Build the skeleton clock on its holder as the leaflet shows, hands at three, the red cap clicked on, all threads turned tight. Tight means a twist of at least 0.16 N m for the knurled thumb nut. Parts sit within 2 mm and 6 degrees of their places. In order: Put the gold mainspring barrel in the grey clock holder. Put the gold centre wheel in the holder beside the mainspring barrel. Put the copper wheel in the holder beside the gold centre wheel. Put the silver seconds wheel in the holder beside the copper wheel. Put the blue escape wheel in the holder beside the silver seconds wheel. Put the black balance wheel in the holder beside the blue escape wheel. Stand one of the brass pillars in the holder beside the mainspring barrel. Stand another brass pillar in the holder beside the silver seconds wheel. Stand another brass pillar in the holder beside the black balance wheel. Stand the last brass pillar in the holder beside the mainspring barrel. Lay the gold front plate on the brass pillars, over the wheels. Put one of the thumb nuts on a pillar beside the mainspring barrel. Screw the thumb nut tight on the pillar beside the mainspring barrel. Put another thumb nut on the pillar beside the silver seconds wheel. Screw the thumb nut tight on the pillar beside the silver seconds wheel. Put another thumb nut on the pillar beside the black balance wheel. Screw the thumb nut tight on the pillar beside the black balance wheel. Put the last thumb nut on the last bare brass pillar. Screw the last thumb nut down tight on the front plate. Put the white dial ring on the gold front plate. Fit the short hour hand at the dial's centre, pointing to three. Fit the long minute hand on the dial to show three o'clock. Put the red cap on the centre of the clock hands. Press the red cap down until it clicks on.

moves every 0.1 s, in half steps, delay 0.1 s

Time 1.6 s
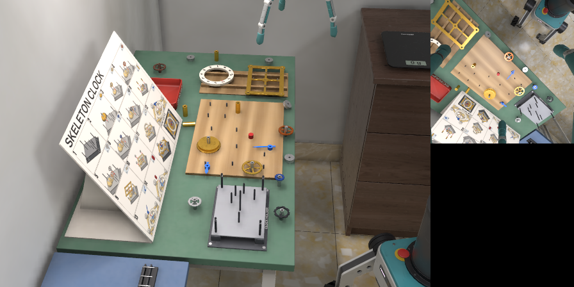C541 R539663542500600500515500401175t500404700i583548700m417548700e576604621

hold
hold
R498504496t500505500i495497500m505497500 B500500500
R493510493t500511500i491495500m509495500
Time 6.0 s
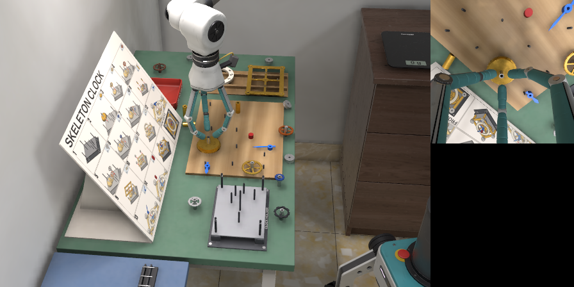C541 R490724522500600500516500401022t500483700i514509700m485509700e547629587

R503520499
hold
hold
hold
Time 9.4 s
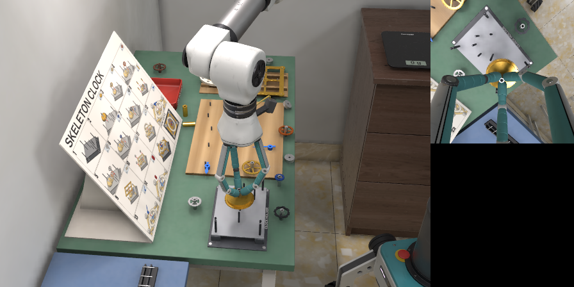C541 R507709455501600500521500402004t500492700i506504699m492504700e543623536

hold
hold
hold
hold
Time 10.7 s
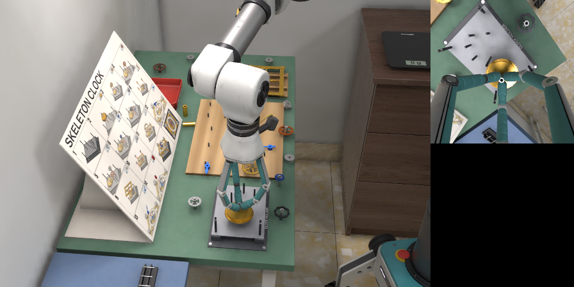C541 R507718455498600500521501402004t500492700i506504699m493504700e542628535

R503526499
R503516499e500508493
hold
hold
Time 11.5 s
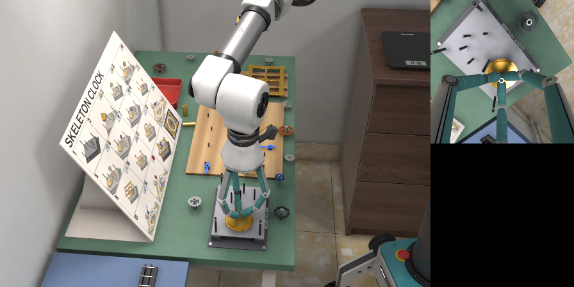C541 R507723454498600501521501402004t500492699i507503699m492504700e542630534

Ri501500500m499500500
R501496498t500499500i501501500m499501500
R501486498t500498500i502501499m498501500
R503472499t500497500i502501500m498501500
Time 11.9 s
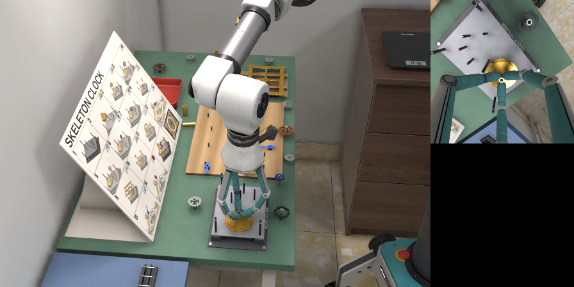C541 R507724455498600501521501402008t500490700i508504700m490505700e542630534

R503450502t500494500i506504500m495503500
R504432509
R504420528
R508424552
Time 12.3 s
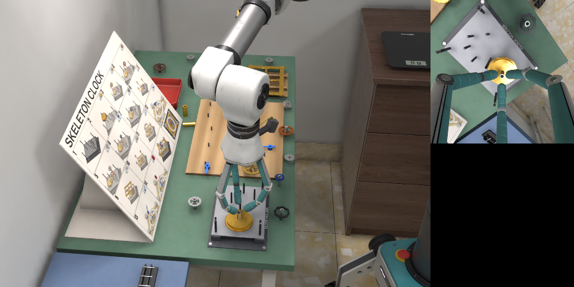C541 R507717455498600500521501402019t500484700i513507700m486507700e542627535

R510454583501500498500
R513490609499500497500
R516526627
R517550633499500497500
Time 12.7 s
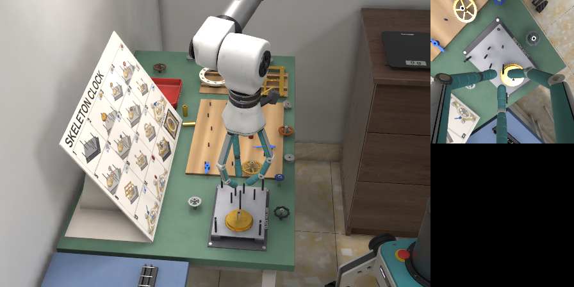C541 R508709466498600500521501402021t500483700i514508700m485508700e542620548

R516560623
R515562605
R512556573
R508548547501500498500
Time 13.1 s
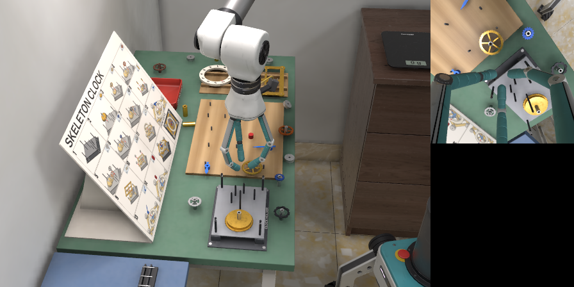C541 R510717487499600500521500402021t500483700i514508700m485508700e542623568

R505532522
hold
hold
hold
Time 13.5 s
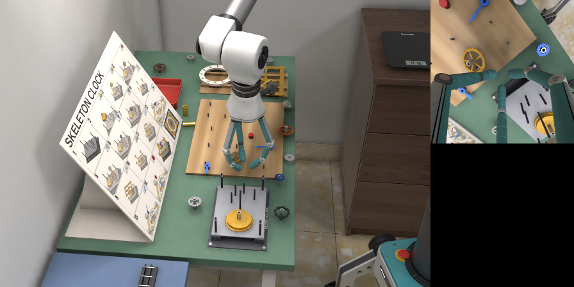C541 R511724493500600500521500402021t500483700i514508700m485508700e543626573

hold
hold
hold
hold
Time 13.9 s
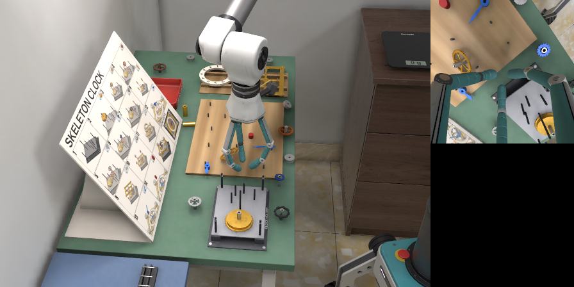C541 R511724493500600500521500402021t500483700i514508700m485508700e543626572

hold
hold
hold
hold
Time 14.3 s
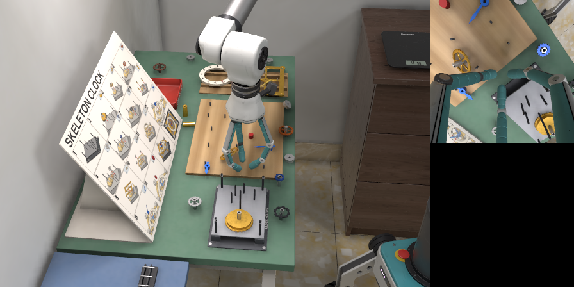C541 R511724493500600500521500402021t500483700i514508700m485508700e543626573

R496484507497500493500m501500500
R487472518492500486500
R470466541482502472500
R459470559475504461500
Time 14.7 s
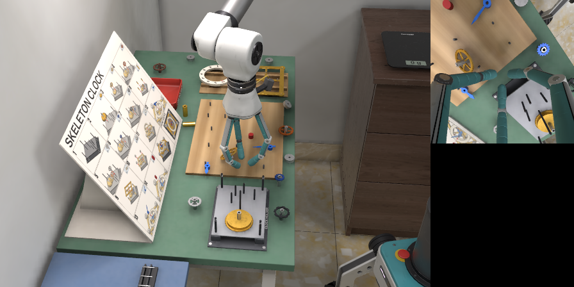C541 R510722495504600498521497402021t500483700i514508700m485508700e543626574

R446480577468504450500
R439488584463504442500
R442502579464504445500
R450514570468504452500
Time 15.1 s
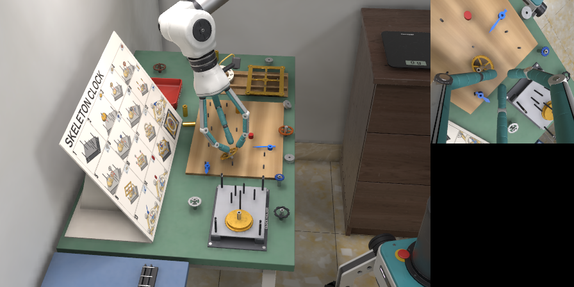C541 R503718506532593480515474404020t500483700i514508700m486508700e544635581

R465528549476502466500
R479534530485500479500
R492528514
R500516504
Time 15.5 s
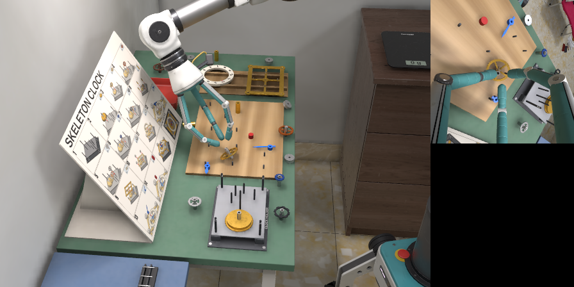C541 R498722513549581467507459409020t500483700i514508700m486508700e543648576

hold
hold
hold
R508504495
R510510495502502501500
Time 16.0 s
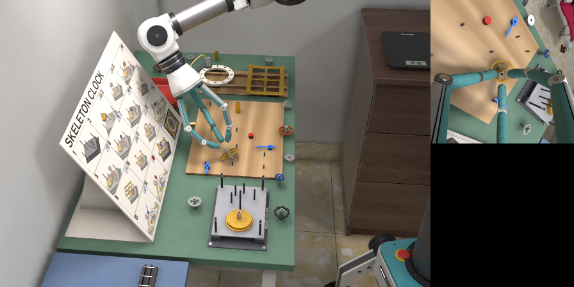C541 R497724514549581467507459409020t500483700i514508700m486508700e543650574

R514518492
R517520492
R517518492
R514514492
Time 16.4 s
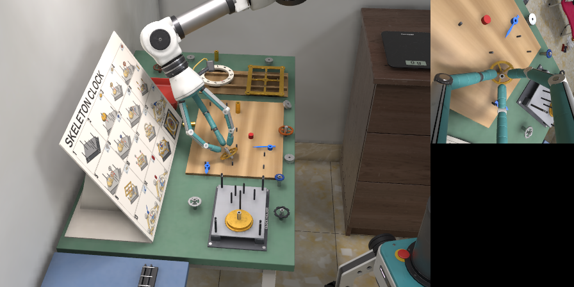C541 R499726513549581467507459409020t500483700i514508700m486508700e543651576

hold
hold
hold
hold
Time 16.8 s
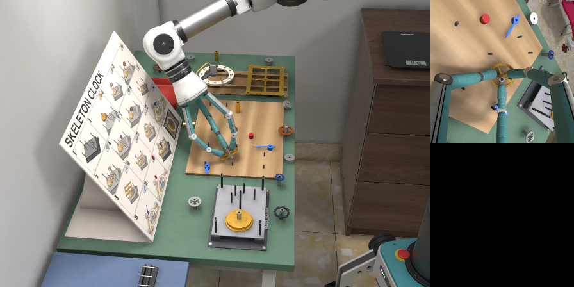C541 R500728512549581467507459409020t500483700i514508700m486508700e544652576

Rt500506500i495497500m506497500
hold
Rt500506500i495497500m506497500
Rt500506500i495497500m506497500
Rt500506500i495497500m506497500
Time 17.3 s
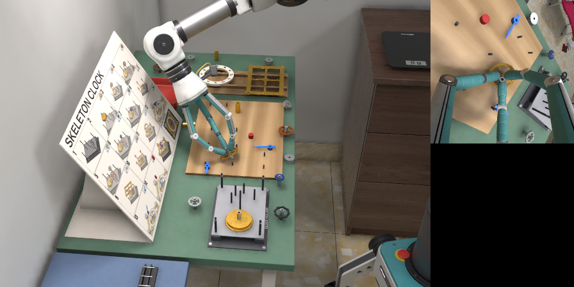C541 R500729512549581467507459409008t500490700i509505700m492505700e544652576

Rt500501500i498499500m503498499
Rt500505498i493496497m507495496
Rt500509496i487493494m512492494
R504492498t500511495i486492493m513492493
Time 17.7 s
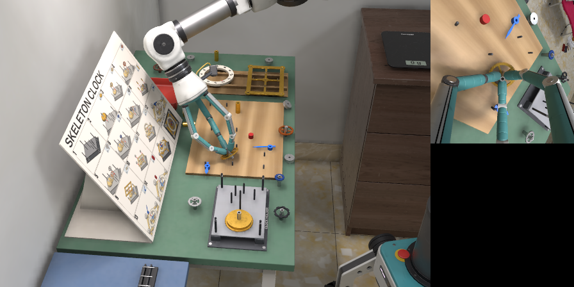C541 R500729512549581467507459409005t500491700i508505700m493504700e544652576

R505478496m513493494
R505458484504500505500t500509496i488492494m513494494
R510438464508502510500
R515426429516504519500t500508497m513495495e495432497
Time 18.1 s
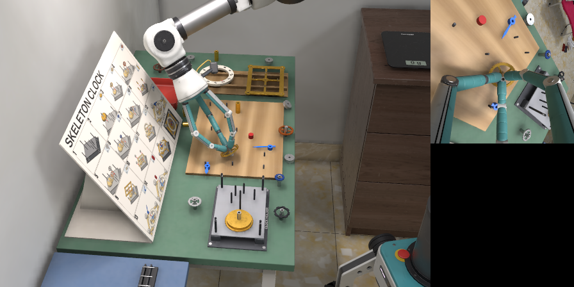C541 R500725511548582468507460408003t500493699i508505700m494503699e544650577

R524422395523506528500e490416478
R531428366529506537500
R535438348531508540500
R535446343532508543500
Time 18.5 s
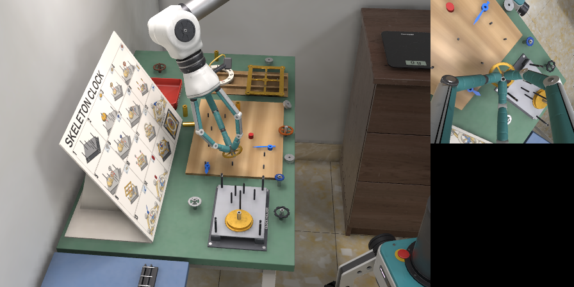C541 R503714495533592478509474404003t500493699i509504700m494504699e542638575

R533452347529508544500
R531460362527508540500
R526468385521508534500i486493494
R519482415518506525500
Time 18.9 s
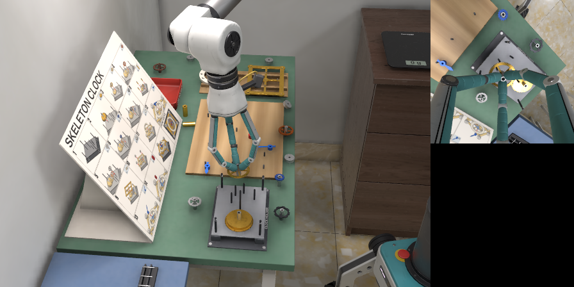C541 R506707472510599494509493401003t500493699i509504700m494504699e541624556

R512498446511504516500
R508506472505502510500
R503506488
R503502495
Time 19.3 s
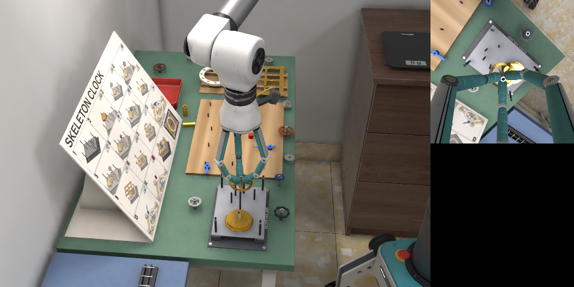C541 R507707463500600500507500400003t500493699i509504700m494504699e542619544

hold
hold
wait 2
R502498501497500498500
R502500501496500495500
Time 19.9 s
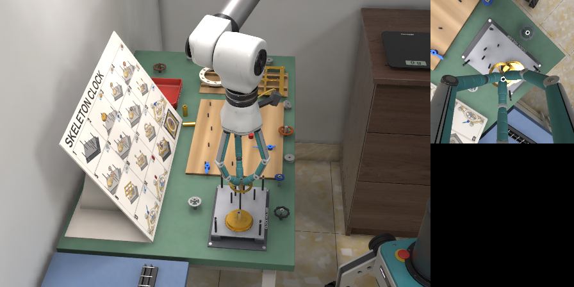C541 R507707463500600500507500400003t500493699i509504700m494504699e542619544

R498500503493500493500i485493494
R498502503491500492500
R499502502491500495500
R499506502
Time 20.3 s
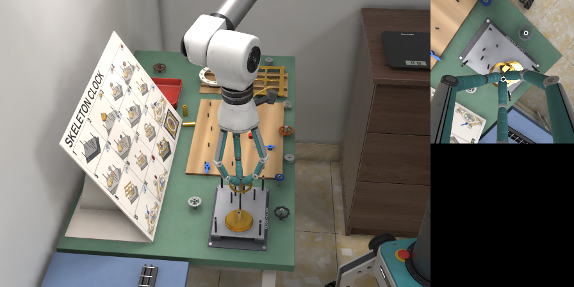C541 R507708463504600496507495400003t500493699i509505700m494504699e542620546

R503508499
R504512498
R504518498
R503526499t501507498i485492493m512495495
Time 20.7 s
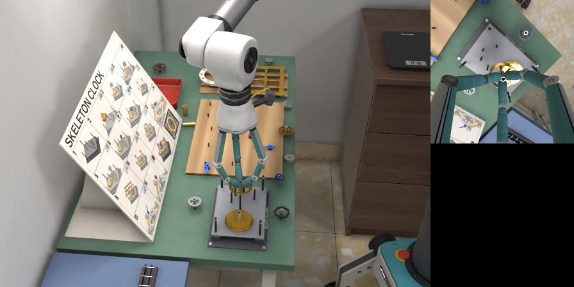C541 R507710463504600494507494400003t500493699i509505700m494504699e542622547

R501536498
R501544498
R503548499
R503548499
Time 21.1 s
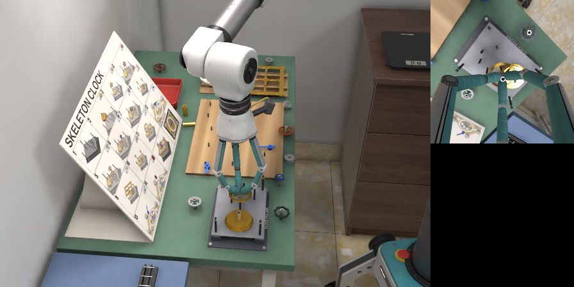C541 R507716463504600494507494400004t500492699i508504699m494504699e541625547

R503540499
R503532499
R503518499
hold
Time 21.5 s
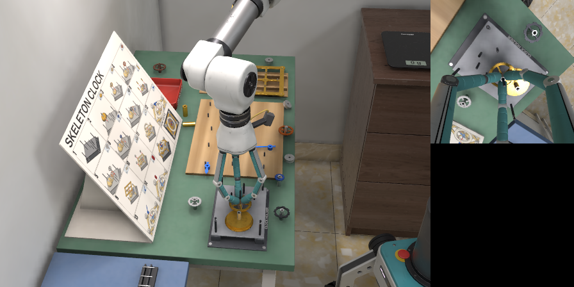C541 R507723463504600494507494400004t500492699i508504699m494504699e541629547

hold
hold
R501500498t501506498i488495495m509496497
Rt500502499i496498498m503499499
Rt500499500i501500500m499500500
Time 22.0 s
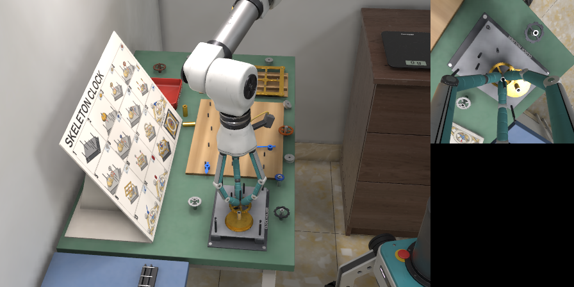C541 R507723463504600494507494400004t500492699i508505699m494504699e541630547

R504496498t500498500i501500500m499501500
R504486498t500498500i501501500m498501500
R503472499t500498500i502501500
R505446503t500495500i504503500m494503500
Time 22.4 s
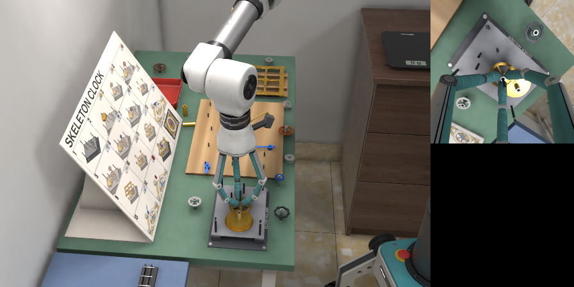C541 R507723463504600494507494400008t500490699i510505700m492505700e541629546

R509426512t500494500m494503500
R521418539
R536426571502500501500e508442578
R552450607
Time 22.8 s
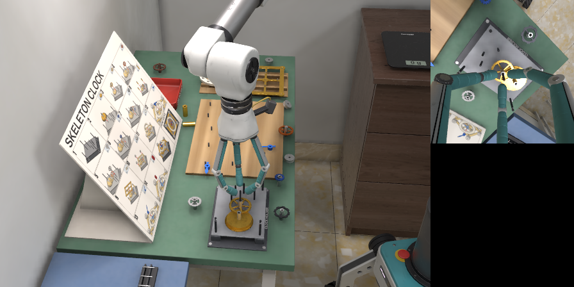C541 R508714465504600494507494400019t500484699i514508700m486508700e541624550

R563476630503502502500
R569504643504500500500
R570522646506500501500
R571536644
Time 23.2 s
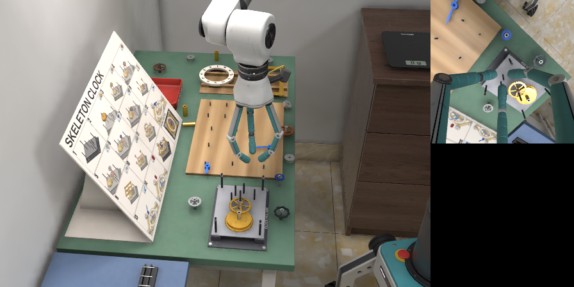C541 R516708485502600495506495400020t500484699i514508700m486508700e544616570

R572544643506500501500
R571550640
R571552637506502501500e553518620
R564548626e557514610
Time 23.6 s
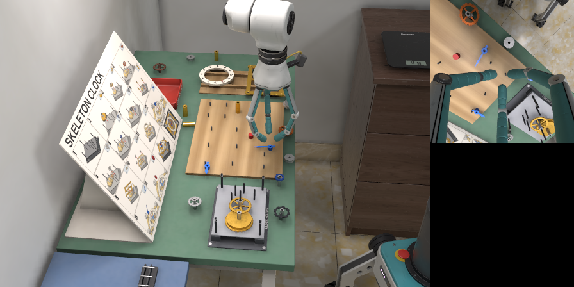C541 R528715509501600497506497400020t500484699i514508700m486508700e551617592

R555542609504500500500e553518594
R543532583e545514572
R532522559e534516551
R520512533
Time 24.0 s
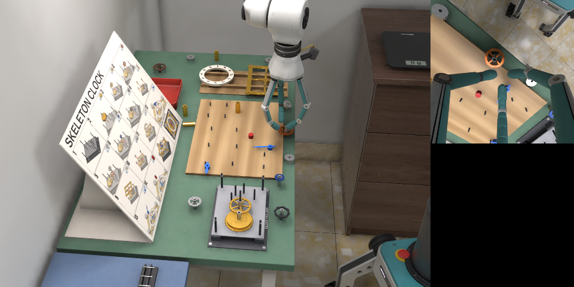C541 R537722528500600499506499400020t500484699i514508700m486508700e560619609

R510504513502500501500
hold
hold
R501498498
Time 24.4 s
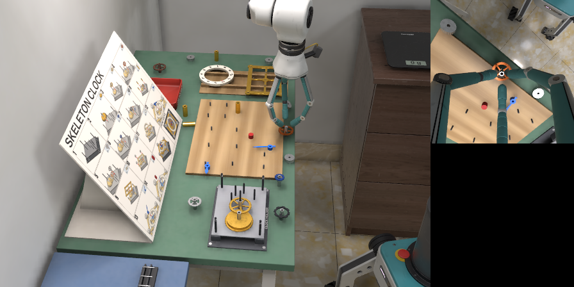C541 R539724532500600500506500400020t500484699i514508700m486508700e562620612

hold
hold
R503508499
R504520500
R504528500
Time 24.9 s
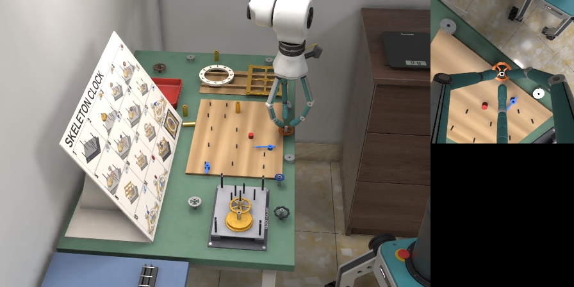C541 R539725533500600500506500400020t500484699i514508700m486508700e562620612

R504526500
R503516499
hold
hold
